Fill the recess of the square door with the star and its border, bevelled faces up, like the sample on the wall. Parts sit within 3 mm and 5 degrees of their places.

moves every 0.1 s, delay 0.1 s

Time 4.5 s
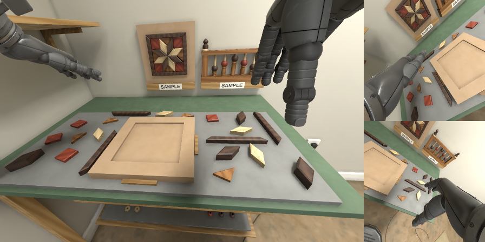C534 R527518289500600500517500598096t515488623i521606624m504606625r487607622l472604602e593499241 L428531330500600500483500402024t558400579i523368609m504354609r483360603l461383592e378530263 E510516

Lt472543499i497560504m503576454r506583457l515573475
Lt474534493m503530456r506544450l511549458
Lt482522494l508514468
Lt493508496i501504499m500501494l503501488
Lt497502498r500500495l501500495
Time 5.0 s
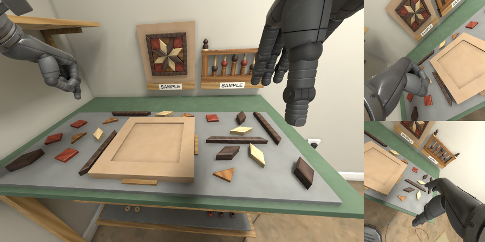C534 R527518289500600500517500598096t515488623i521606624m504606625r487607622l472604602e593499241 L428531330500600500483500402000t526452584i516448626m506456576r490460571l477462566e378530263 E510516

L501503499500499500500t498501499l500500496
L501512500500497500500t498502499i500502499
L500526502500493500500
L500539504500488500500t499501499
L499551505500484500500i500501500
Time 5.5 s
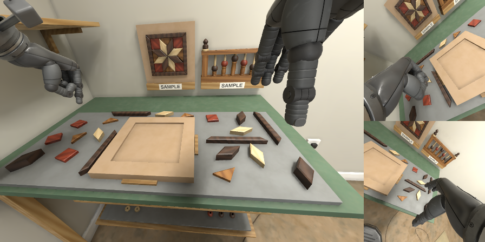C534 R527518289500600500517500598096t515488623i521606624m504606625r487607622l472604602e593499241 L428536330500600500487500401000t522456581i517453624m506457574r490460566l478462560e377532263 E510516

L500556507500481500500
L500557507500481500500i500500501e495514498
L500554506500482500500
L500543504501487500500
L500531502501491501500
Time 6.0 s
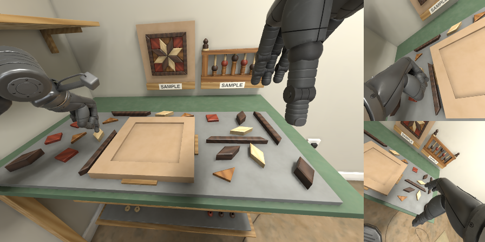C534 R527518289500600500517500598096t515488623i521606624m504606625r487607622l472604602e593499241 L428564334500600499518499402000t521456580i517453624m506457574r490460566l478462560e373540262 E510516

L500517500
L501506499500498500500
hold
hold
hold
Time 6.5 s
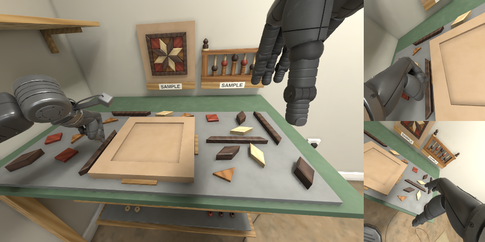C534 R527518289500600500517500598096t515488623i521606624m504606625r487607622l472604602e593499241 L427573335500600500526500403000t521456580i517453624m506457574r490460566l478462560e373543262 E510516

hold
hold
L501497499
L501497498
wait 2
L501498499
hold
L501499499
L500504500
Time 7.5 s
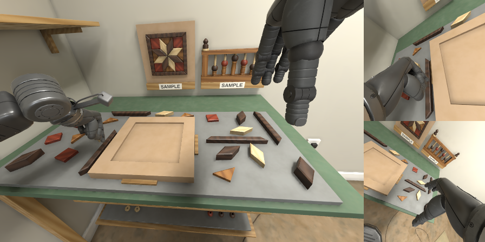C534 R527518289500600500517500598096t515488623i521606624m504606625r487607622l472604602e593499241 L428572334500600500526500403000t521456580i517453624m506457574r490460566l478462560e373543262 E510516

L500510500
L500513499
L501513499
L501510499
L501507499
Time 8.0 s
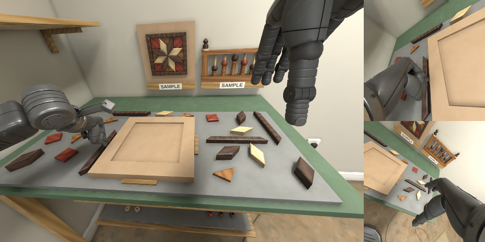C534 R527518289500600500517500598096t515488623i521606624m504606625r487607622l472604602e593499241 L427578335500600500526500403000t521456580i517453624m506457574r490460566l478462560e373544262 E510516

L500504499
hold
L498500499
L497499499
L495499500
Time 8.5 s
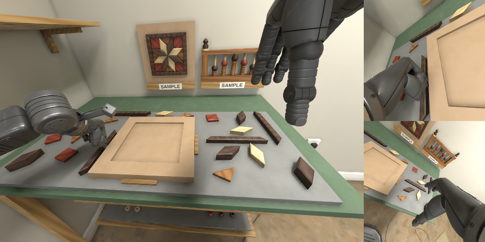C534 R527518289500600500517500598096t515488623i521606624m504606625r487607622l472604602e593499241 L427580335500600500526500403000t521456580i517453624m506457574r490460566l478462560e372545261 E510516

L494499500
L493499500
L493499500
L494498500
L496498499
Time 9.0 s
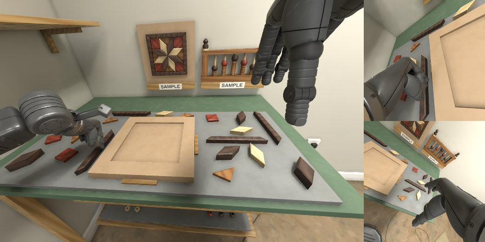C534 R527518289500600500517500598096t515488623i521606624m504606625r487607622l472604602e593499241 L423581335500600500526500403000t521456580i517453624m506457574r490460566l478462560e371546259 E510516

hold
L500496499
L501490499
L502483499
L503475498e503489505
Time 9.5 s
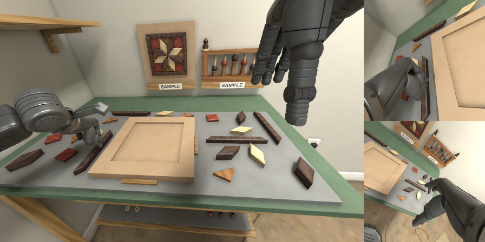C534 R527518289500600500517500598096t515488623i521606624m504606625r487607622l472604602e593499241 L423578335500600500526500403000t521456580i517453624m506457574r490460566l478462560e371546259 E510516

L502469499e506487504
L501468499
L501474499
L501481499
L501488499
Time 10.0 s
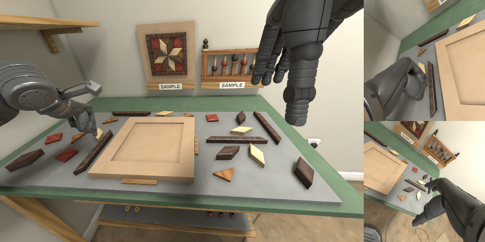C534 R527518289500600500517500598096t515488623i521606624m504606625r487607622l472604602e593499241 L423565335500600500526500403000t521456580i517453624m506457574r490460566l478462560e373542261 E510516

L500494499
hold
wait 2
R501500499 L501500499
Le500497499
R501500499e502496499 Le500493498
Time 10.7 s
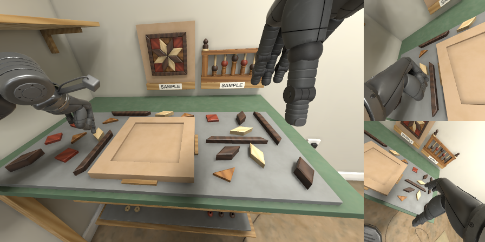C534 R527518289500600500517500598096t515488623i521606624m504606625r487607622l472604602e593499241 L423563335500600500526500403000t521456580i517453624m506457574r490460566l478462560e373541261 E510516

Re503493498 Le500490497
Re503492498 L501500499e500489496
R501501499e503490497 Le500487496
Re504488497 Le500484495
Re504486496 Le500482495
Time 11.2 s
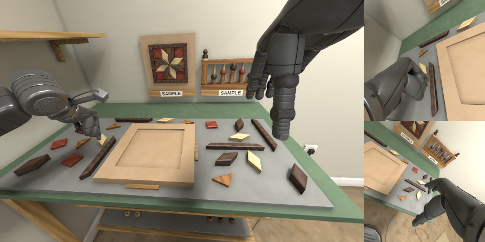C532 R528525293500600500518500598096t515488623i521606624m504606625r487607622l472604602e595502244 L424571340500600500526500403000t521456580i517453624m506457574r490460566l478462560e374543264 E510516

Re504485496 Le500480494
Re503485496 Le500480495
Re503485496 Le501480495
Re503485497 Le501481496
Re502484497 L501499499500500500500e501480496
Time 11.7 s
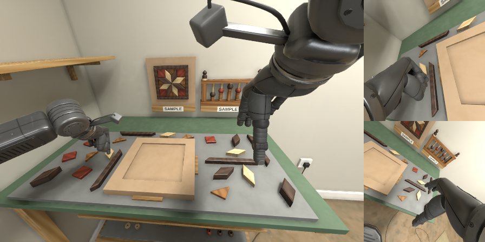C528 R530539302500600500518500598096t515488623i521606624m504606625r487607622l472604602e598509250 L426585349500600500525500403000t521456580i517453624m506457574r490460566l478462560e375547270 E510516

Re502483497 Le501480496
Re502484497 Le502479497
Re501483497 L500498499e502479497
R501499499e501484497 Le502480498
Re501485497 Le502481498
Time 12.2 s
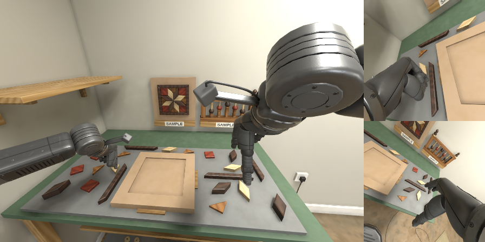C524 R532555311500600500518500598096t515488623i521606624m504606625r487607622l472604602e601515257 L428600358500600500525500403000t521456580i517453624m506457574r490460566l478462560e378552277 E510516

Re501486498 Le502483499
R501498498e501486499 L501498499e502484499
Re501488499 L501497499e502486499
Re500491499 Le502489500
hold
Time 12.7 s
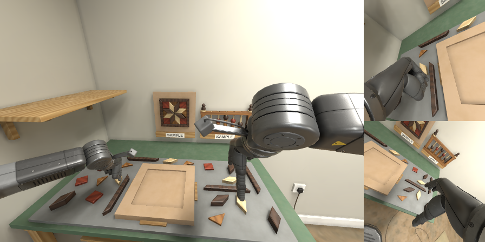C521 R533566318500600500518500598096t515488623i521606624m504606625r487607622l472604602e602520263 L429612364500600500525500403000t521456580i517453624m506457574r490460566l478462560e380556283 E510516

R501498499e500496500 L501497499e501496500
hold
hold
hold
hold
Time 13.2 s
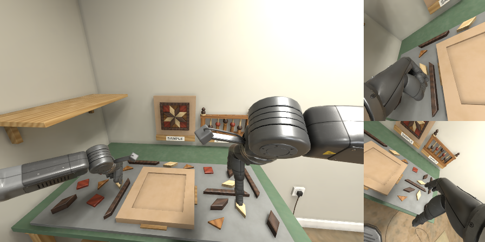C521 R533570319500600500518500598096t515488623i521606624m504606625r487607622l472604602e603522264 L429615366500600500525500403000t521456580i517453624m506457574r490460566l478462560e380557285 E510516

hold
hold
B503502502
B511509506
B523519514
B534529520
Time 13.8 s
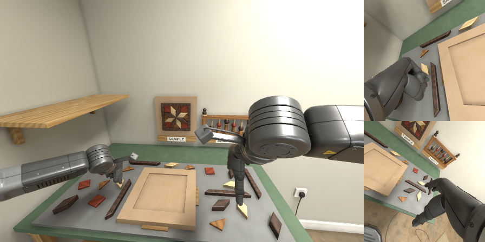C520 R533569319500600500518500598096t515488623i521606624m504606625r487607622l472604602e602522264 L429614366500600500525500403000t521456580i517453624m506457574r490460566l478462560e380557286 E510516

L497504505 B541534524
B541534523
B534528520
B523519513
B510509506
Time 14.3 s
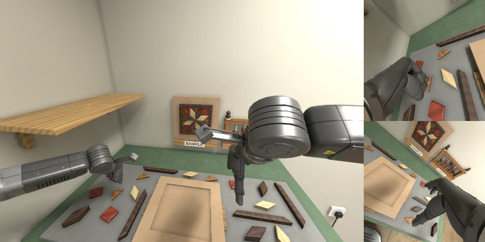C521 R533570318501600499518501598096t515488623i521606624m504606625r487607622l472604602e605521259 L430616364500600499525499403000t521456580i517453624m506457574r490460566l478462560e383556281 E510516

hold
hold
hold
hold
hold
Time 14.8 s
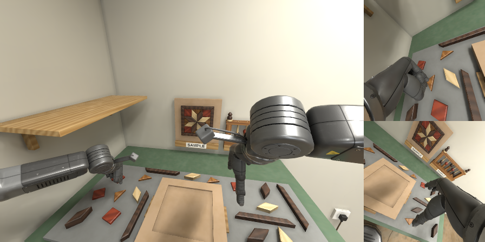C521 R533569319500600500518500598096t515488623i521606624m504606625r487607622l472604602e602522265 L429614366500600500525500403000t521456580i517453624m506457574r490460566l478462560e380557286 E510516

hold
hold
L501497497
hold
hold
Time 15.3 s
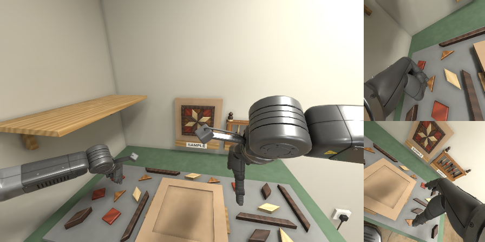C521 R533569319500600500518500598096t515488623i521606624m504606625r487607622l472604602e602521264 L429615366500600500525500403000t521456580i517453624m506457574r490460566l478462560e380557285 E510516

E497509
E490533
E480566
E471594
E467606
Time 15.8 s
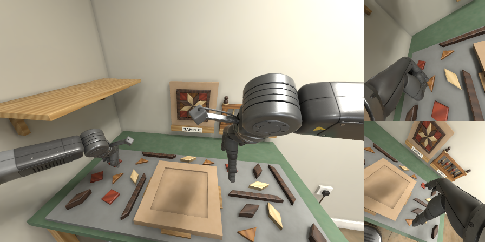C529 R529565321500600500514500599096t515488623i521606624m504606625r487607622l472604602e601517269 L423611363500600500530500404000t521456580i517453624m506457574r490460566l478462560e378553280 E508525

E471594
E480564
hold
hold
hold
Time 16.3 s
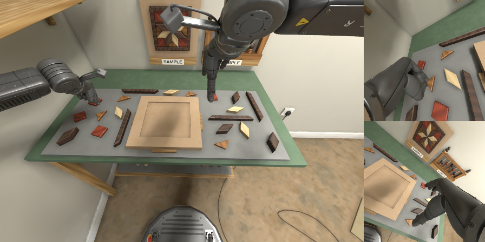C552 R517556327500600500502500600096t515488623i521606624m504606625r487607622l472604602e594508284 L407602357500600500541500409000t521456580i517453624m506457574r490460566l478462560e372543269 E501547

hold
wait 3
Lt500499506i499492502m500500503
Lt498505525i499479505m499496520
Lt496527541i500456503m499476541
Lt495551534i503450498m500453543l501499500
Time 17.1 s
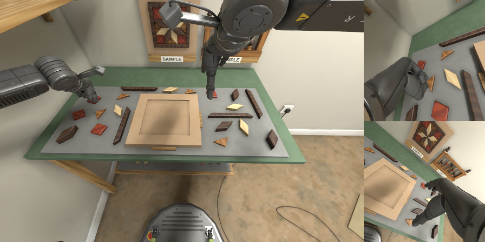C552 R517556328500600500502500600096t515488623i521606624m504606625r487607622l472604602e594508285 L407601357500600500541500409000t520458598i517440628m505456589r490460566l478462560e372543269 E501547

Lt496546517i505464496m501443528
Lt498528502i505482497m501466509
Lt499511498i504491497m501482500
Lt500505499
hold
